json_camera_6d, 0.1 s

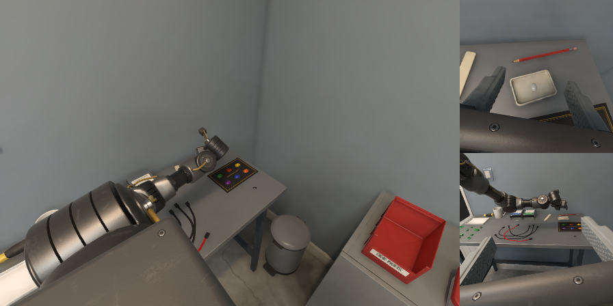R 407 175 258, -77 -33 54, 62 -59 52, 110. L -112 -5 969, -29 6 95, 93 -24 30, 77. Camera 709, 0 -79 -61
{"right": {"position": [0.407, 0.175, 0.258], "rotation": [-0.149, -0.733, -0.663, 0.620, -0.592, 0.515], "gripper": 0.110}, "left": {"position": [-0.112, -0.005, 0.969], "rotation": [-0.243, -0.970, -0.012, 0.925, -0.236, 0.297], "gripper": 0.077}}

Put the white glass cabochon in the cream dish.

{"done": true}
